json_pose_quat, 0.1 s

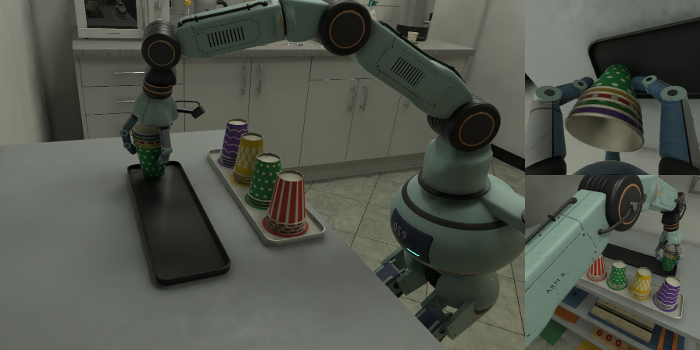R 629 -229 918, 8 -25 -96, 68 73 -13, 62, tips 0 -39 146, 34 19 146, -33 19 146. Base. Camera 756 667 1306, -37 -82 -44, -92 38 7
{"arm": {"position": [0.629, -0.229, 0.918], "rotation": [0.083, 0.356, 0.925, -0.104], "gripper": 0.062, "thumb": [0.000, -0.039, 0.146], "index": [0.034, 0.019, 0.146], "middle": [-0.033, 0.019, 0.146]}, "base": [0.000, 0.000, 0.000]}

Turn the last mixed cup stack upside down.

{"arm": {"position": [0.625, -0.219, 0.949], "rotation": [0.069, 0.354, 0.928, -0.089], "gripper": 0.047, "thumb": [0.000, -0.035, 0.146], "index": [0.028, 0.016, 0.145], "middle": [-0.028, 0.016, 0.145]}}
